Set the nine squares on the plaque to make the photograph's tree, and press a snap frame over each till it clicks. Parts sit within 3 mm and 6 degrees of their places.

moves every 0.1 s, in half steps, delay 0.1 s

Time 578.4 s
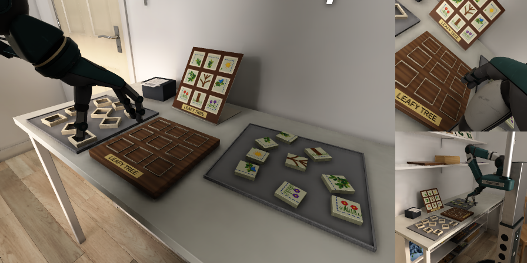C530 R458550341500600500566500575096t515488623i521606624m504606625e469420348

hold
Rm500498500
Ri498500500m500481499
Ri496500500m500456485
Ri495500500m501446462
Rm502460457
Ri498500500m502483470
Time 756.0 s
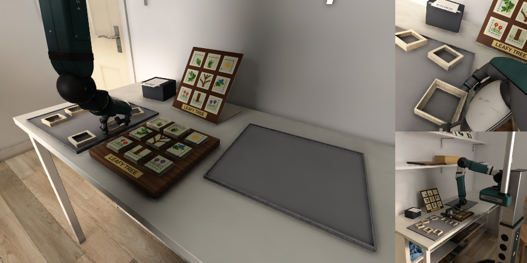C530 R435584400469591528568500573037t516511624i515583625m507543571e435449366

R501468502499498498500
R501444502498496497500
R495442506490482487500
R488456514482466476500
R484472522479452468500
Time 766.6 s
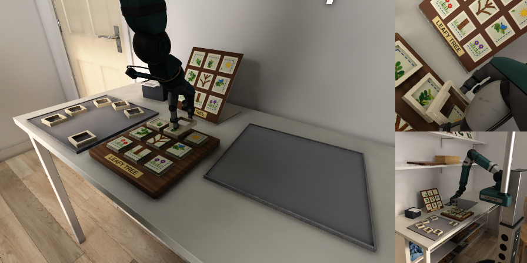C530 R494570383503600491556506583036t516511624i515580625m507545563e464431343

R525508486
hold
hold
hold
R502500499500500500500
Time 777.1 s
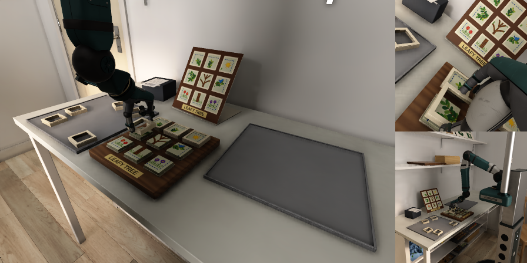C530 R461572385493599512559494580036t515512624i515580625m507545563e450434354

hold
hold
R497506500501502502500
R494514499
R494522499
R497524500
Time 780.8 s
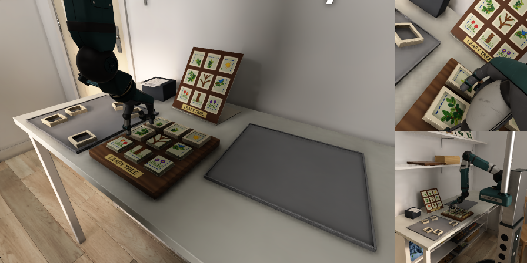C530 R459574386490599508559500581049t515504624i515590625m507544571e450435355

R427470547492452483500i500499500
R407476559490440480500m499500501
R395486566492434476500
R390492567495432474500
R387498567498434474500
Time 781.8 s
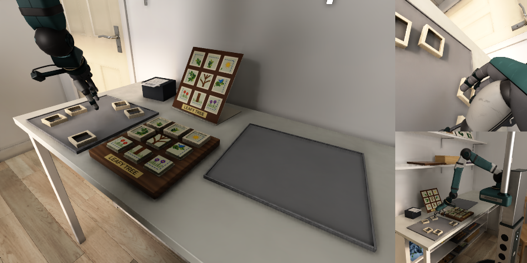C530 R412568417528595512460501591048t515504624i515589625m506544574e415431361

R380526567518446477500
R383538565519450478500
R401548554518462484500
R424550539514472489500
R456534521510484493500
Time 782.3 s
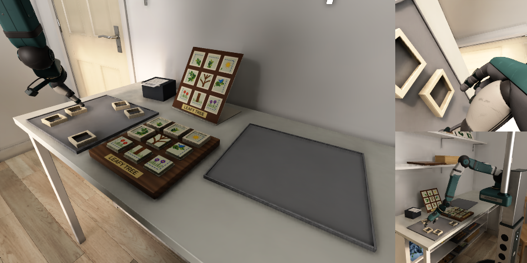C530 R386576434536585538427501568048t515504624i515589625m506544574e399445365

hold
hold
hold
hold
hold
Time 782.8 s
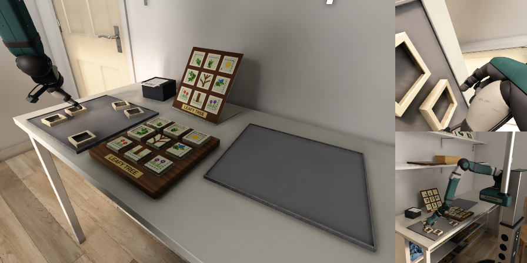C530 R382579436535584542423500564048t515504624i515589625m506544574e396451366

R500510500t500506500i500495500
R500518500
R500524500t500505500i500495500
R500522500t500504500i500495500
R500512500t500504500i500495500
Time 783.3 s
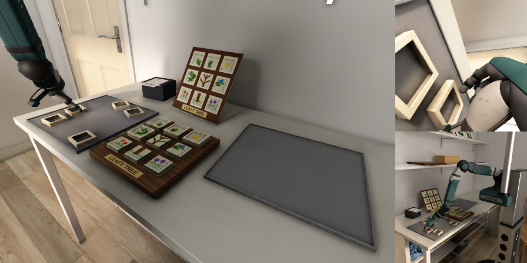C530 R382583436535584542423500564039t515510624i515584625m506544574e395453367

Rt500499500i500499500
R499502498t500503500i500497500m500500499
R500502500498502501500t501504500i500496500m501500497
R501500502490512510500t501505500i500495500
R502498506478528521500t501506500m500500497
R504496509469546536500m500500497
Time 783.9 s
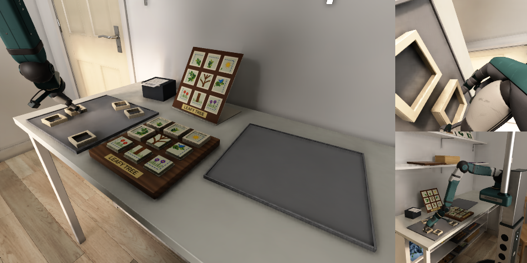C530 R382584436534586539425500566037t514511624i515582625m506544571e396455367

R507496510466562545500m500500497
R509498508470572550500
R508498507477572550500
R507500502487562542500
R507500502494546532500
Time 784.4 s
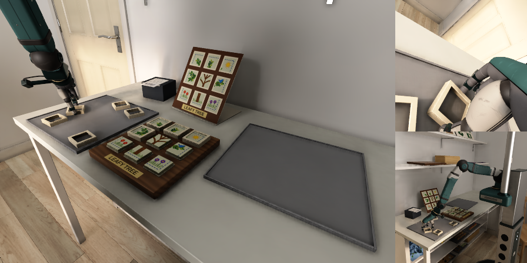C530 R382583436508600503470500595037t515511624i515582625m506544568e399453368

R503500500496526518500
hold
R500500500
hold
Rt501506500i501493500
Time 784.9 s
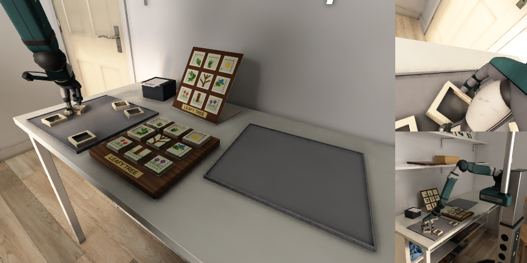C530 R383583437493600499491500600036t515512624i515582625m506544568e400453368

Rt501512499i502487499m500500499
R500498500t501519497i502480497m500500498
R500484500t501520497m500500497
R505468496t501521497i502479496m500500497
R528448481500504500500
R557434463502508499500m500501498
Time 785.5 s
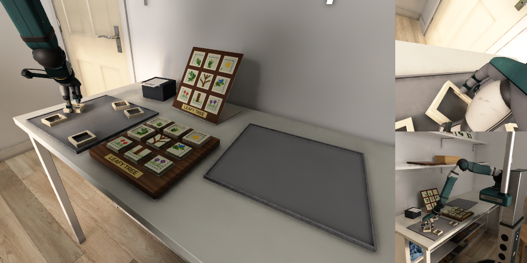C530 R383580436493600499491500600034t515513624i515580626m506544565e401450367

R590436440502514499500
R615450424502518499500
R630470413502522496500
R634486412502522496500
R634496412500526497500
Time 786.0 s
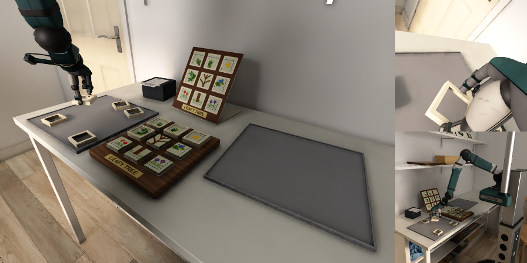C530 R406567421494600502504498600035t515512624i516580626m506545563e413432361

R635500414500528497500
R635502414499530496500
R635502414501530494500
R635506414501532494500
R634508412499534496500
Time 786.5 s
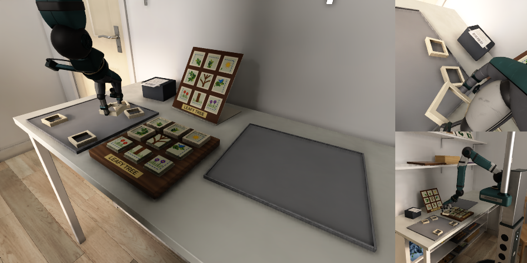C530 R439566399498600505528496596036t515512624i516581625m506545563e433427356

R634514412499536496500
R629520416499536496500
R609526429499530496500
R584528445499522496500
R549520469500512497500
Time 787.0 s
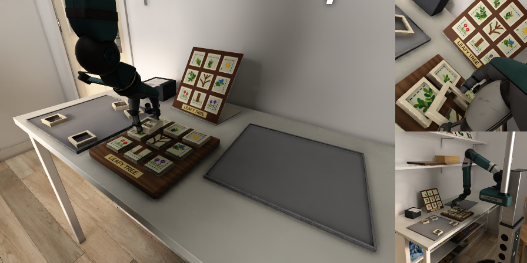C530 R469570379502600505555495583036t515512624i516581625m506545563e455431349

R522508486
hold
R503500498499500498500
hold
R499506498501502502500
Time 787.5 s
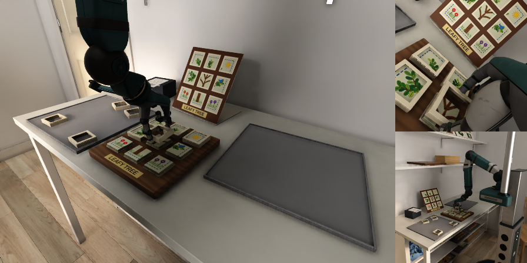C530 R475572375503600505559494580036t515512624i516581625m506545563e460433347

R495514496502504503500
R495522496
R499526498
R500520500
R500512500
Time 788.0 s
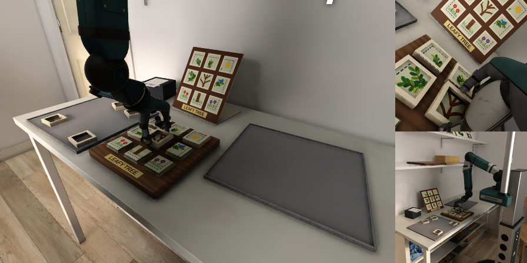C530 R475576374502600506561494579036t515512624i516581625m506545563e461437349

R503504500
R506502501
R506502501497500502500
R504502502494500505500
R502502503494500505500
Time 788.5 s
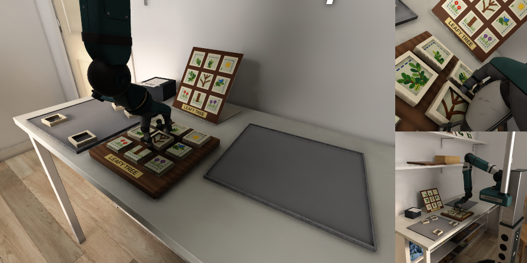C530 R475578374502600505561495579036t515512625i516580625m506545563e462439349

R501502502495500504500
hold
hold
R500506500t502527495i501475495
R500512500t503534492i502468492
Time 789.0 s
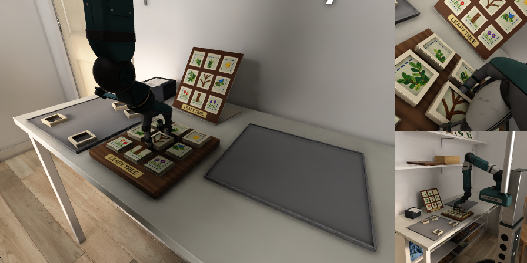C530 R475579374499600501561500579036t515512625i516580625m506545563e461438349

R500518500t503535491i503467491
R502522499
R500524497498500501500t503536492i504467492
R500526497
hold
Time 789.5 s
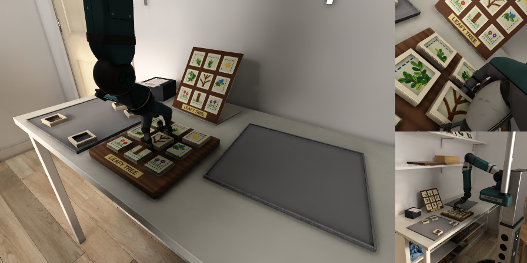C530 R475580375499600501561499579036t515511624i515579625m506545563e462439350

hold
R500512497t502528495i503475495
R500500497t501510499i501491499
R500498497t500499500i500501500
R499496496t500497500i500503500
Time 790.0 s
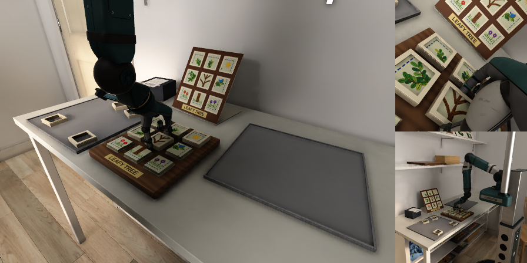C530 R475579375499600501561500579036t515511624i515580625m506545563e462439349

R499494496t500495500i500504500
R500490497t500492500i500508500m500499505
R499478498t500495500i500508500m500500506
R497468502499498498500t500498500i500505500m500500506
R484464522495482494500t500501500i500501500m500500506
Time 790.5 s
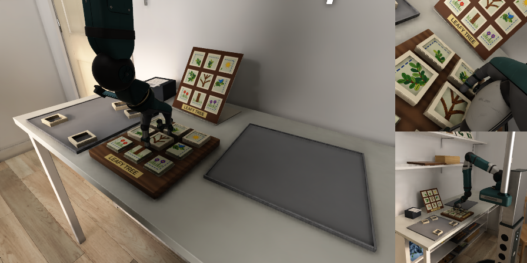C530 R475577374499600501561500579048t515503624i515589625m506544567e461436348

R470466547492464486500i500499500m500499505
R453470575490444477500
R439476593487430470500
R431486601491424464500m500500501
R426494605497426462500
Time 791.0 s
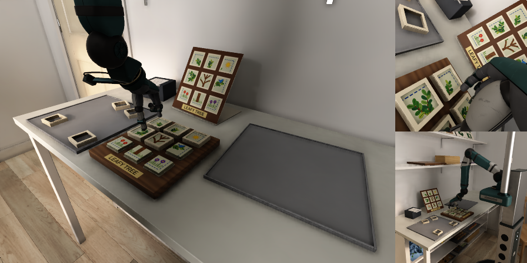C530 R467569388515599496528500596048t515504624i515590625m506544574e449429351

R425506606501430462500
R421516609506434461500
R420528610513438460500
R421540609516444461500
R432550593516454468500
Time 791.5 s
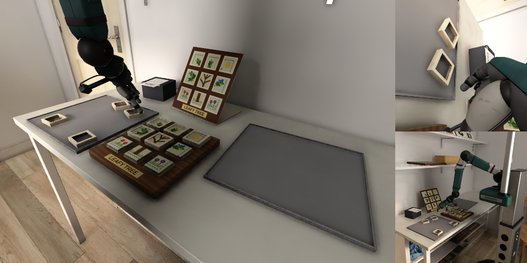C530 R450570416546587516467500594048t515504624i515590625m506544574e434437361

R447552569515468476500
R469534538510482487500
R485514514
hold
hold
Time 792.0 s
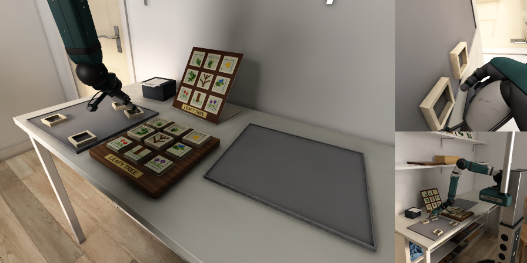C530 R440579432555575536445500583048t515504624i515590625m506544574e427451368

hold
hold
R500514500t500506500i500494500
R500526500
R500526500t500506500i500494500
